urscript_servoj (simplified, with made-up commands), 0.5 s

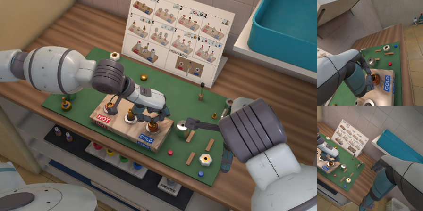R joints 144 47 -70 119 90 -88 48, 627 -79 364, 0 0 -100, 90 44 0, 119, tips 21 -14 152, 30 130 154, 6 130 155. L joints 117 74 -76 130 75 -60 26, 634 237 88, 2 -2 -100, -84 54 -3, 0, tips 24 -45 133, 28 -68 135, 9 -55 79. Torso joints 277. Base. Camera 237 -276 1043, 38 46 -80, 76 -65 -1
right: servoj([2.5214, 0.8252, -1.2182, 2.0721, 1.5700, -1.5344, 0.8394])
right: rq_move(0)
right: set_thumb([0.021, -0.014, 0.152])
right: set_index([0.030, 0.130, 0.154])
right: set_middle([0.006, 0.130, 0.155])
left: servoj([2.0335, 1.2921, -1.3228, 2.2618, 1.3092, -1.0471, 0.4587])
left: rq_move(255)
left: set_thumb([0.024, -0.045, 0.133])
left: set_index([0.028, -0.068, 0.135])
left: set_middle([0.009, -0.055, 0.079])
set_torso([0.277])
set_base([0.000, 0.000, 0.0000])

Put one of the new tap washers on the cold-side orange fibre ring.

left: servoj([2.0066, 1.2987, -1.3290, 2.2663, 1.2755, -1.0083, 0.4675])
left: set_thumb([0.025, -0.050, 0.131])
left: set_index([0.028, -0.063, 0.133])
set_base([0.000, 0.000, 0.0002])
